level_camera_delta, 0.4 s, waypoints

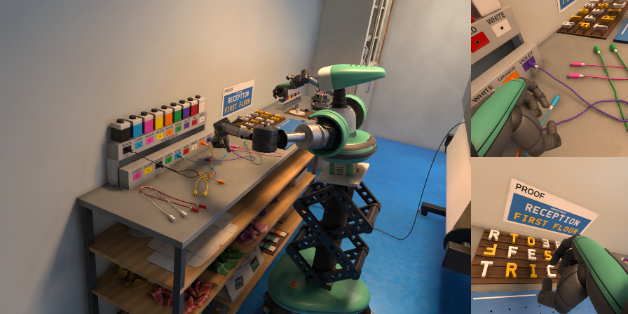R 296 529 2162, -26 96 2, -58 -17 79, 12, tips 17 28 107, 17 66 108, 6 43 75, -10 41 66, -22 39 60. L 19 698 1731, 34 92 18, 47 0 -88, 13, tips 17 -28 106, 17 -67 108, 7 -44 74, -10 -40 66, -21 -39 59. Base. Camera 756, 4 39 92, 100 -9 0

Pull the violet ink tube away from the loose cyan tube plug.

R501499500t500500500i499500500m500500500r500500500l501500500 L501515500500502500501t500500500i500500500m500500499r500500500l500500500 B500500500
